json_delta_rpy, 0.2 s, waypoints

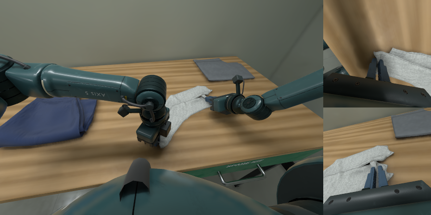R 489 -291 817, 83 17 -54, 19 -98 -1, 10. L 318 -24 814, 1 -1 -100, 82 -57 1, 8. Base. Head -9 46. Camera 109 -12 1190, 69 -11 -72, -15 -99 0

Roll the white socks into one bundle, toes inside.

{"right": {"position": {"x": -1.5, "y": 3.3, "z": 9.1}, "rotation": {"roll": -0.4, "pitch": 0.6, "yaw": 0.0}, "grip": 0.04}, "left": {"position": {"x": 4.7, "y": -2.7, "z": 9.0}, "rotation": {"roll": 0.1, "pitch": 0.1, "yaw": 0.0}, "grip": 0.02}, "base": {"forward": 0.0, "left": -0.1, "turn_left": 0.0}, "head": {"pan": 0.0, "tilt": -0.2}}
